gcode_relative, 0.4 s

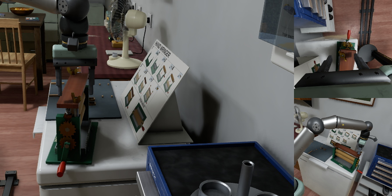R 507 -389 228, 0 -1 -100, -100 -2 0, 71. Base. Camera 489 -1316 563, 21 91 -36, 98 -21 6

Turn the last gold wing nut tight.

G91 G1 X-14.7 Y2.4 Z74.9 A0.0 B0.0 C0.0 S85.2
